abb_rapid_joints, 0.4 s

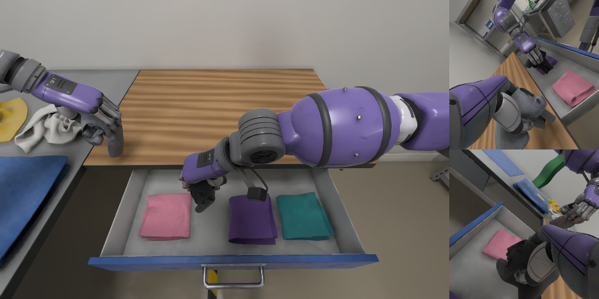R joints 115 33 -101 122 66 -42 7, 396 53 839, 13 2 -99, 5 100 3, 29, tips 16 23 124, 21 68 126, 4 68 125, -13 63 122. L joints 100 69 -62 91 115 -77 -76, 510 300 931, 19 0 -98, 1 100 0, 27, tips 16 -26 124, 21 -68 125, 4 -68 125, -13 -64 122. Torso joints 360. Base. Head 0 50. Camera 184 0 1235, 64 0 -77, 0 -100 0
T_ROB_R: MoveAbsJ [114.9,33.3,-101.4,121.9,65.6,-42.4,7.0], vmax, fine, tool0;
T_ROB_R: g_MoveTo 29.3;
T_ROB_R: Set_thumb [15.6,23.4,123.9];
T_ROB_R: Set_index [21.0,67.7,125.7];
T_ROB_R: Set_middle [4.2,67.6,124.7];
T_ROB_R: Set_ring [-12.5,63.0,121.7];
T_ROB_L: MoveAbsJ [100.5,68.8,-62.0,90.9,114.9,-77.3,-75.9], vmax, fine, tool0;
T_ROB_L: g_MoveTo 26.8;
T_ROB_L: Set_thumb [15.5,-26.2,123.8];
T_ROB_L: Set_index [20.6,-68.3,125.2];
T_ROB_L: Set_middle [3.8,-67.6,124.9];
T_ROB_L: Set_ring [-12.7,-63.5,122.1];
Set_torso [360.1];
Set_base [0.0,0.0,0.0];
Set_head [-0.1,49.9];

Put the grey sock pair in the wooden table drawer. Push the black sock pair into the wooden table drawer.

T_ROB_R: MoveAbsJ [108.9,29.4,-103.2,117.2,57.9,-40.0,8.5], vmax, fine, tool0;
T_ROB_R: g_MoveTo 28.4;
T_ROB_R: Set_thumb [15.5,24.0,123.8];
T_ROB_R: Set_index [21.0,67.3,125.6];
T_ROB_R: Set_middle [4.2,67.4,124.6];
T_ROB_R: Set_ring [-12.4,62.7,121.2];
T_ROB_L: MoveAbsJ [100.5,68.8,-62.0,90.9,115.0,-77.3,-75.9], vmax, fine, tool0;
T_ROB_L: g_MoveTo 26.3;
T_ROB_L: Set_thumb [15.5,-26.5,123.8];
T_ROB_L: Set_index [20.6,-68.2,125.1];
T_ROB_L: Set_middle [3.8,-67.4,124.9];
T_ROB_L: Set_ring [-12.6,-63.3,121.9];
Set_base [-0.2,0.0,0.0];
Set_head [-0.1,49.8];
